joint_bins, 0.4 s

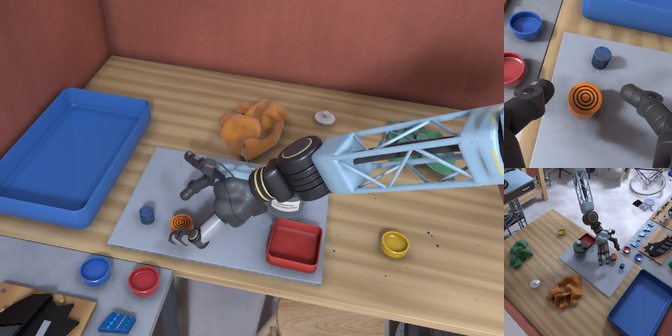R joints -51 68 -50 96 151 23 -20, 941 213 75, 79 2 -62, 10 -99 10, 76, tips 0 -51 175, 30 122 159, 0 48 178, -30 125 157. Torso joints 531. Camera 745 750 749, 10 -71 -69, -98 -19 6

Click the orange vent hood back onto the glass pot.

128 138 127 125 135 132 129 79 128 139 128 128 127 129 128 116 128 128 128 128 128
